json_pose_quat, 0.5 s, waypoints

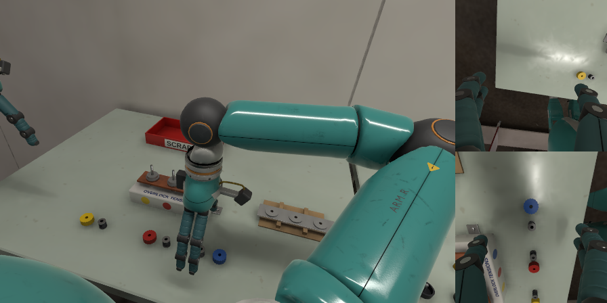R 364 -124 68, 0 1 -100, -99 11 1, 126, tips 0 -75 146, 12 73 147, -12 73 147. L 430 318 180, 0 0 -100, 0 -100 0, 126, tips 0 75 145, 12 -74 147, -12 -74 147. Base. Camera 23 -199 482, 83 9 -55, 15 -99 6
{"right": {"position": [0.364, -0.124, 0.068], "rotation": [0.002, -0.666, 0.746, 0.005], "gripper": 0.126, "thumb": [0.000, -0.075, 0.146], "index": [0.012, 0.073, 0.147], "middle": [-0.012, 0.073, 0.147]}, "left": {"position": [0.430, 0.318, 0.180], "rotation": [0.000, 1.000, 0.000, 0.000], "gripper": 0.126, "thumb": [0.000, 0.075, 0.145], "index": [0.012, -0.074, 0.147], "middle": [-0.012, -0.074, 0.147]}, "base": [0.000, 0.000, 0.000]}

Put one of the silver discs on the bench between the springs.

{"right": {"position": [0.378, -0.119, 0.101], "gripper": 0.102, "thumb": [0.000, -0.059, 0.145], "index": [0.012, 0.057, 0.147], "middle": [-0.012, 0.056, 0.146]}}
